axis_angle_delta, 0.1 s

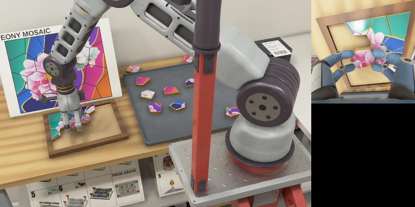R 608 468 43, 0 0 -100, 100 -6 0, 39, tips 18 -28 131, 18 27 131, -18 27 131, -18 -28 131. Base. Camera -400 414 903, 76 -17 -63, -25 -97 -4

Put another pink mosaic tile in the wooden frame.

position: -0.7 2.2 -0.2; rotation: 0.05 -0.05 -1.00 4.1; gripper: 2.4; thumb: 0.0 0.6 -0.2; index: 0.0 -0.9 -0.3; middle: 0.0 -0.8 -0.3; ring: 0.0 0.9 -0.3
base: 0.0 0.0 0.0
